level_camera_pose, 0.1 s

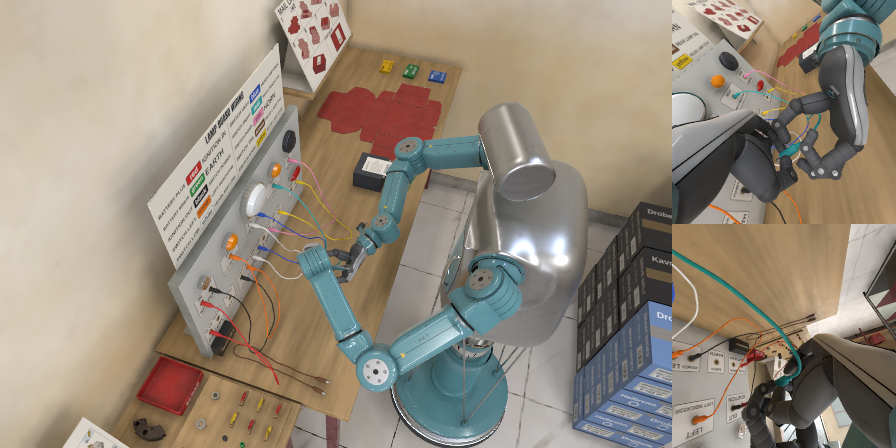R -45 1115 764, -98 -10 -17, 5 70 -71, 13, tips 17 27 106, 18 67 108, 6 43 74. L -52 1126 766, 0 100 0, 19 0 -98, 0, tips 18 -37 105, 19 -58 107, 6 -45 63. Base. Camera 1329, 0 77 64, 100 0 0
R489779441402490483505570429013t500500500i500500500m500500500 L487782442500600500519500402000t500500500i500500500m500500500 B500500500

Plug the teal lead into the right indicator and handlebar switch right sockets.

R489779441402490484505570429006t500505500i500495500 Lt501489495i502513491
